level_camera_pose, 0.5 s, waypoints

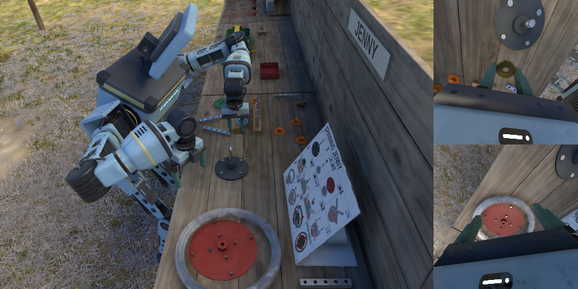R -149 737 782, 0 100 0, 64 1 77, 110. L 17 813 1121, 0 100 0, -100 0 8, 39. Base. Camera 1811, -5 62 78, 100 8 0
R463684445500600500564501577110 L504703530500600500400500508039 B500500500

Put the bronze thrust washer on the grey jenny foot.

L500697506500600499400500508029
